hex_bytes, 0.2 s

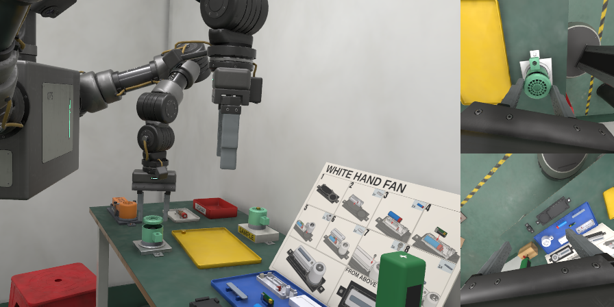R -2 84 622, 0 100 0, -7 0 100, 110. L -184 325 1100, 0 100 0, -99 0 -13, 53. Camera 414, 1 13 99, 100 -6 0

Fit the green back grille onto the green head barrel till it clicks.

8008008008008008000007FF80284F8008008009CB
